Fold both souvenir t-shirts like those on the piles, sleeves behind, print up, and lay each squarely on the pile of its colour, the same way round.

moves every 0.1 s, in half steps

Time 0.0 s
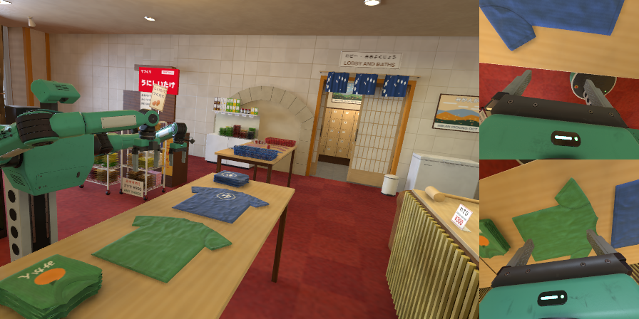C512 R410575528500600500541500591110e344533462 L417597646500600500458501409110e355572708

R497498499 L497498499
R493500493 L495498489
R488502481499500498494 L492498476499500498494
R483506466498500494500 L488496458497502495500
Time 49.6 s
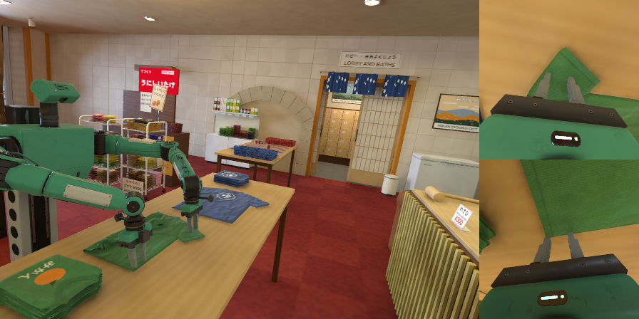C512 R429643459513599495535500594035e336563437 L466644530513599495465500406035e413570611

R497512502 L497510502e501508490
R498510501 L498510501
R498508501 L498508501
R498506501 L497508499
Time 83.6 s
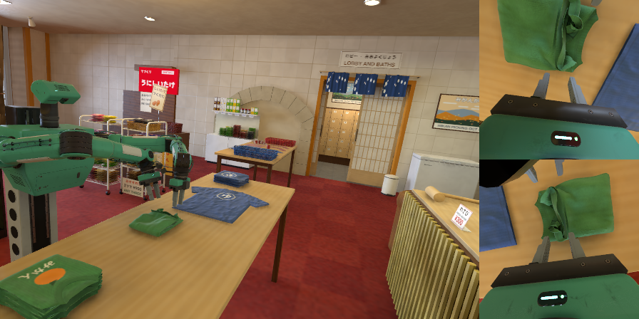C512 R411623561536591479463494407035e358549489 L441624551496599490535511593039e410566642

R502512458497502492500 L473512468
R503518456496502490488 L471518466497500499488
R502522461495500492500 L474524469496500500500
R500526469495500492497 L478526476
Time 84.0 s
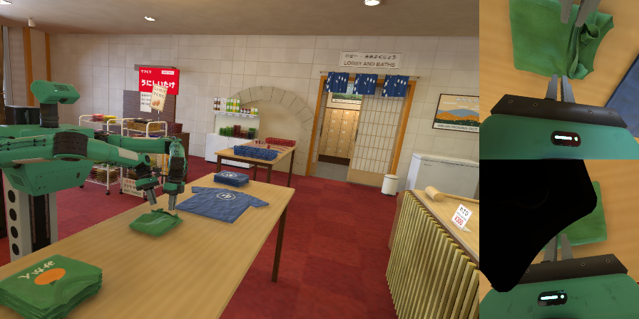C512 R412627552541588476462493408009e357549483 L436628544496599488535513593008e411568638

R499530479 L485532484498500501500e503512486
R497534488498500497495 L492536491498500501492
R496536493 L495536496
R496532500 L497532502
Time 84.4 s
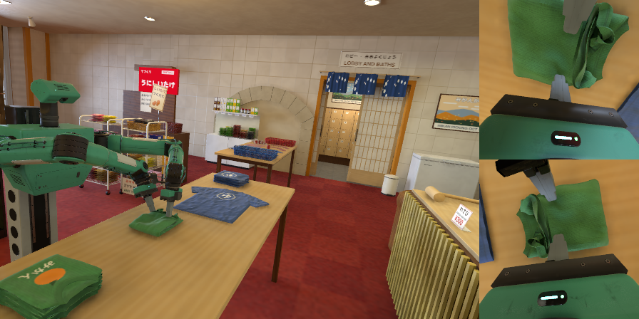C512 R412635549544586475461493408000e357552483 L434636541495599487534514593000e411571637

R503520512 L503520512
R507510526 L508510524
R511506536 L511506536
R512506537 L512506537
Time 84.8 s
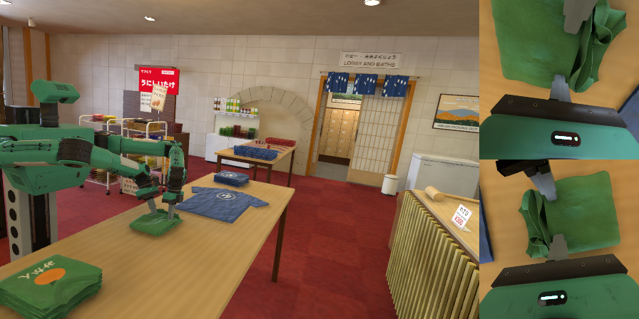C512 R414638554544586475461493408000e359556488 L436640546495599487534514593000e410573641

R512506535 L512508535
R510508531 L510508531
R509508530 L509508530e494498520
R508508528 L509508530
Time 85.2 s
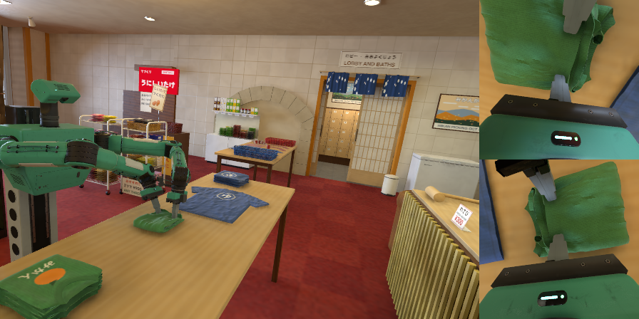C512 R417640561543586475461492408000e360559495 L438642553495599487535514593000e409574646

R508506531 L509506530
R509506530 L510504531
R508500528 L510500527
R507496522500500500510 L507498522500500500510
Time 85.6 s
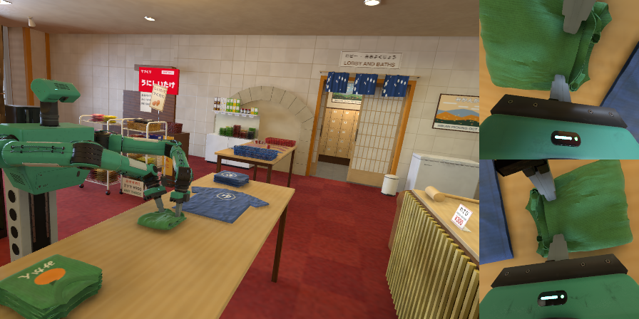C512 R419642568543586475461492408000e361561502 L441643560495599487534514593000e407574651

R503482517500500500507 L502484515500500500507
R502468511 L502468511
R500462504 L500462504
R498466501 L498466501
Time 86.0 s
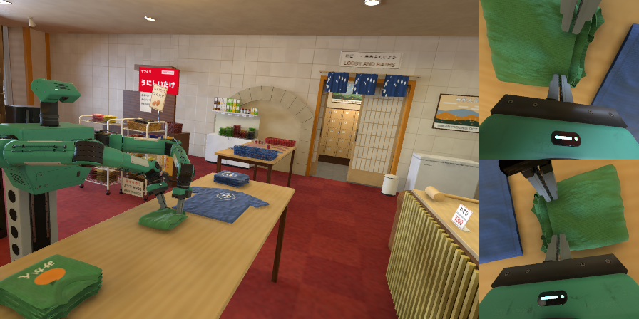C512 R420636570543586474461492408004e361559504 L442638563495599486534514593004e407573653

R497480499 L497478499
hold
hold
hold
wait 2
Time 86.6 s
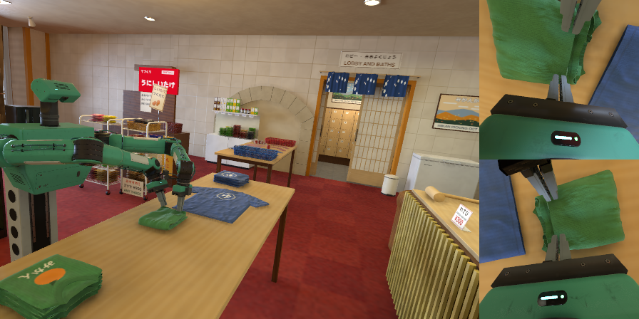C512 R420634570543586475461492408004e361558504 L442636563495599486534514593004e406572654

R493484493503500501506 L497484492505500497506
R488472484507498503518 L494470483510500496518
R479460471513496506500 L490458469513500494500
R474456462515494509508 L487454456517500494508
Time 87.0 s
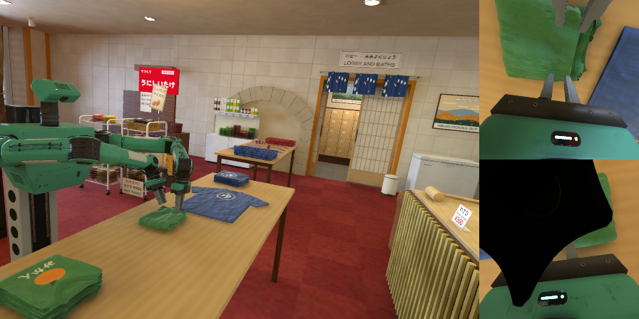C512 R418629567542589480463496407022e360555496 L441631559497600492535508593022e408569649

R470468453511496507500 L483466447516500495500
R466486446508498505506 L482484441510500496506
R463496441 L478496436e511492439
R462498436501500502506e482492434 L477496429500500500506
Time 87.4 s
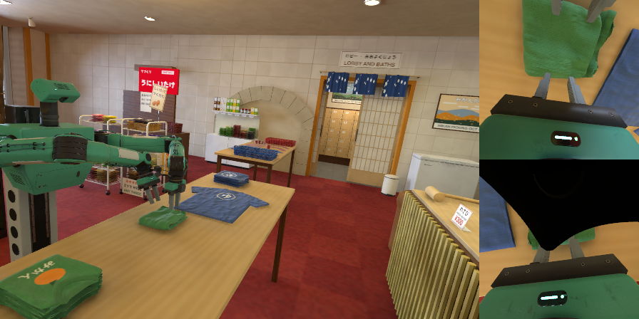C512 R412625556539591486465501406036e357552480 L438627547500600500535500594036e412565635

R462500432 L475496426
R462498429500500500504 L474496424499500498504
R462502429 L472502425
R466502431 L476502428
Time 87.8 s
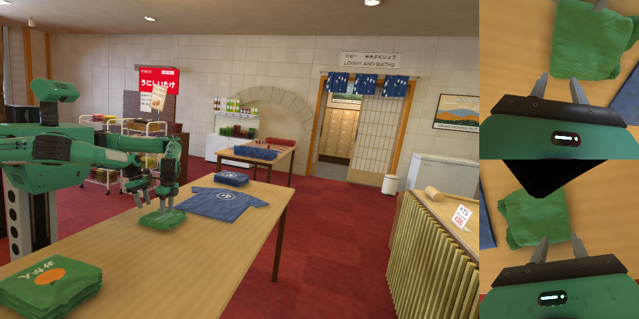C512 R404625541539591487465501406046e352550465 L433626531500600500535500594046e413565621

R468510438 L475510433
R471518443 L477516441
R478516455e480504465 L483516454
R487512468 L488512470
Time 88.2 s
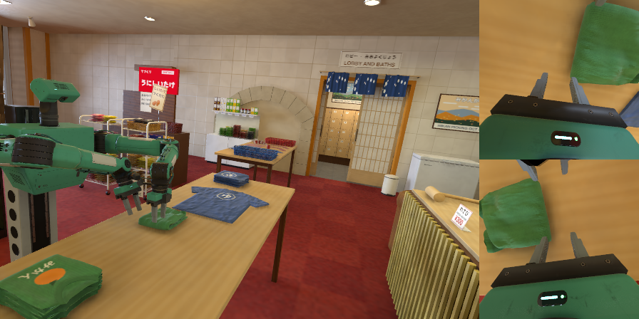C512 R398629529539591486465501406046e346550454 L429630518500600500535500594046e413567609

R493506485 L493506488
hold
L498498501
hold
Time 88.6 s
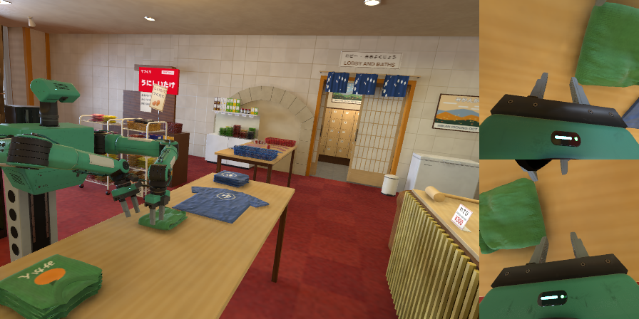C512 R398630527539591486465501406046e345550452 L428631516500600500535500594046e413568607

R499498503 L499500503
R505504518 L507504519
R512510535500500500497 L516510537500500500497
R516512544 L519516545
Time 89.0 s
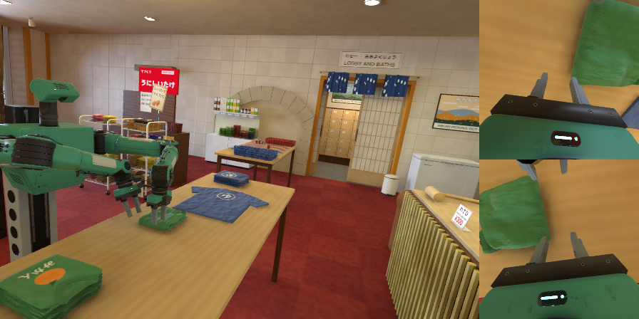C512 R399631530538591486465501406043e347552456 L430632520500600500535500594044e413569610

R514514541 L518518543500500500497e503508531
R510518531 L514518534e502504525
R508518524 L510518524
R503520517 L506522517
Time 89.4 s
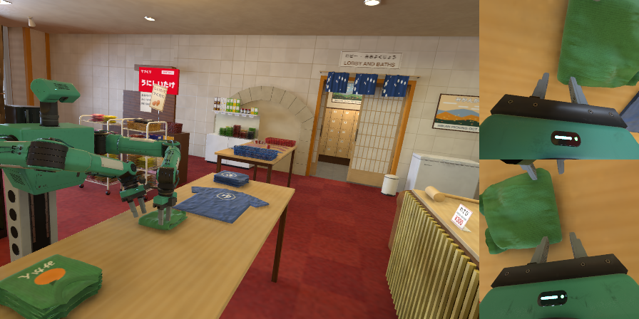C512 R402635538538591486465500406043e352555463 L434636528500600500535500594041e413570617

R502522511 L502524511
R500524507 L499524506
R499522503 L499522503
R498520501 L499518503
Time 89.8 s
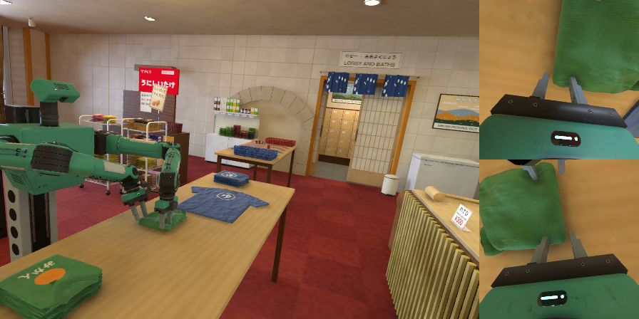C512 R403640540538591486465500406043e353558465 L434642529500600500535500594041e413573618

R497518499 L498516501
R497514499 L497514499
R499510498e501500502 L497512499
Re501500502 L497506499
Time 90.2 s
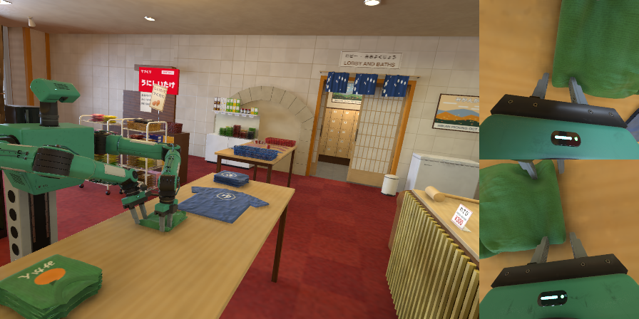C512 R403644540538591486465501406043e354560466 L434645529500600500535500594041e413575618

R497500499
hold
hold
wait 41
R498500501500500500492 L498502501500500500493
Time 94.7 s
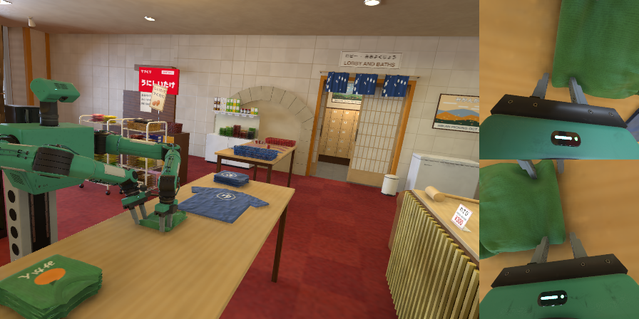C512 R403644540538591486465501406043e354560466 L434645530500600500535500594041e413574618

R500500504500500500485 L499502503500500500487
R502500506 L500502504
R500500504500500500490 L498502504498500501490
R500500504500500500490 L498502504498500501490
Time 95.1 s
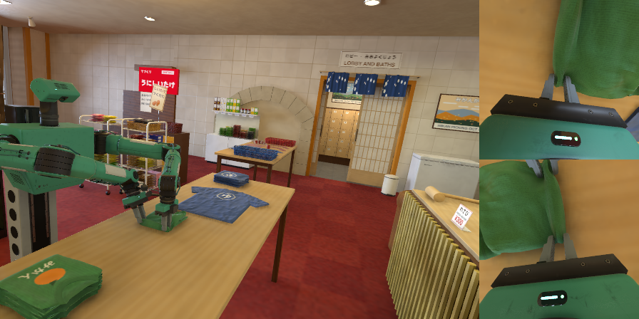C512 R403644541538591486465501406018e354561467 L435645530500600500535500594019e413575619

R499498506500500500494 L498502504500500500493
R499498506 L499502506
R500500504500500500495 L500502504500500500495
R500500504 L500502504
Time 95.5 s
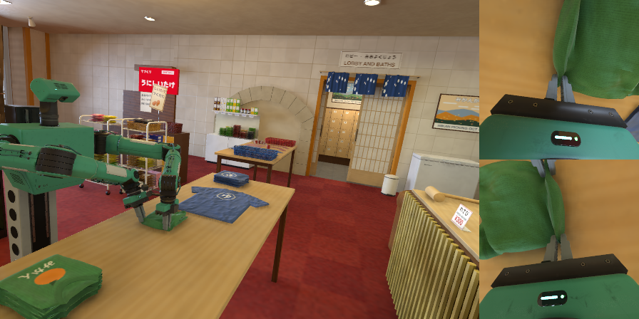C512 R404644542538591486465500406008e354561468 L435645531500600500535500594008e413575619

R500500504 L499502506
R500500504 L500502507
R499498506
L499502503
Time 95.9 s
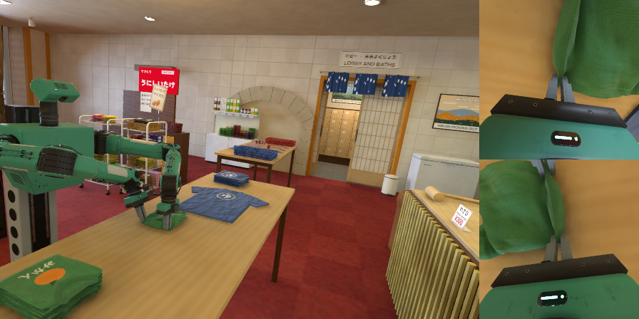C512 R404644543538591486465500406008e355561469 L435645532500600500535500594008e413575620

R498500501
hold
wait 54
R498492501 L499496503
R499484503 L500488504
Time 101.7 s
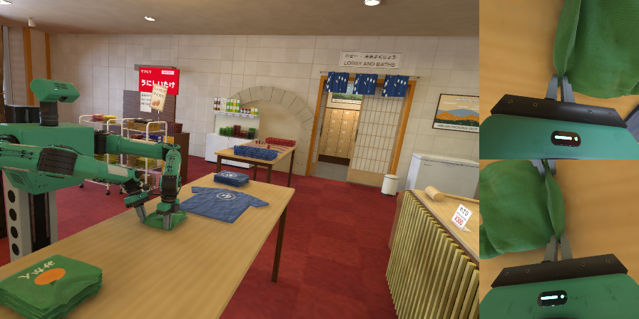C512 R404644543538591486465500406008e355561469 L435645533500600500535500594008e413574621

R500476504 L500478504
R500470504 L500470504
R500462504 L502462506
R502456506 L500456507
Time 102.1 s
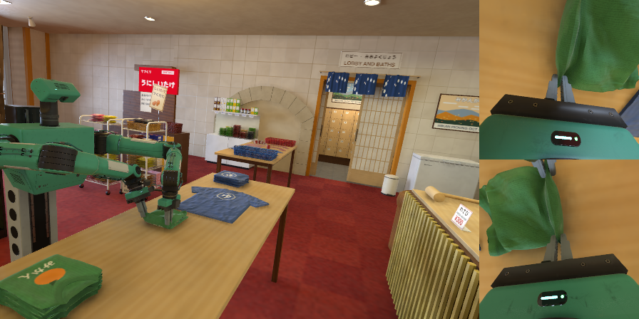C512 R405638544538591486465500406008e355558469 L436639534500600500535500594008e413572622

R502448511e499490503 L501448509e500472507
R503442512e497468507 L502442511
R505440511e497456514 L505438511
R506436513e496464509 L506434513
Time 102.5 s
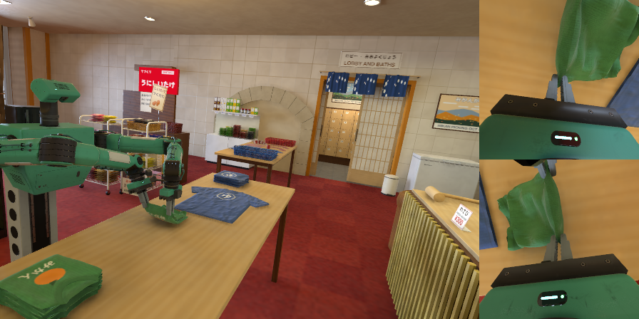C512 R406626547538591486465500406008e354551471 L437628536500600500535500594008e413566625

R507434515e497472511 L508434516
R510434515 L508434516
R508434516 L508434516
R507434512 L509434514
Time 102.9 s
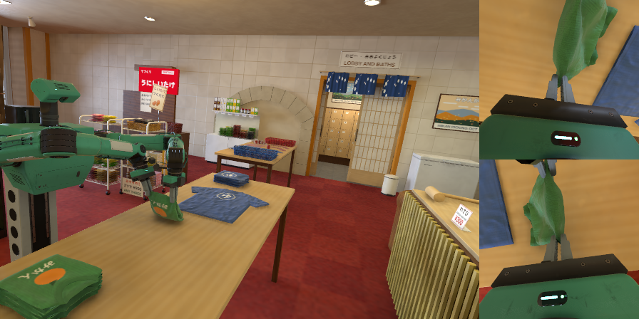C512 R408612550538591486465500406008e353544474 L439614540500600500535500594008e412560628

R505436508 L507436507
R505436504 L505434504e497470495
R502432496500498500500 L503432501500498500500e496466490
R499428491499494498500 L501428497500494500500
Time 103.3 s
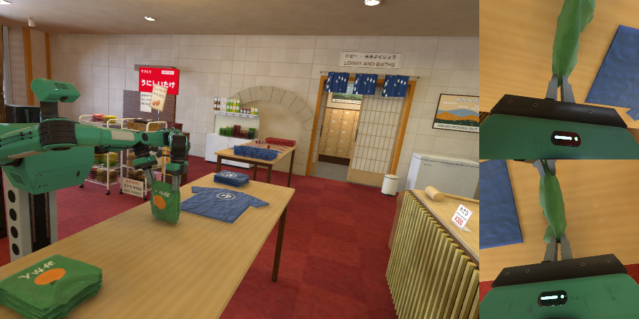C512 R410598551538591486466500406008e352537475 L441600541500600500534501594008e411553628

R498428482499490498500 L500428493502490499500
R498428478500488500500 L501430490502488499500
R497438473500486500500 L501438490500486500500
R497450473500484500500 L502450492500484500500
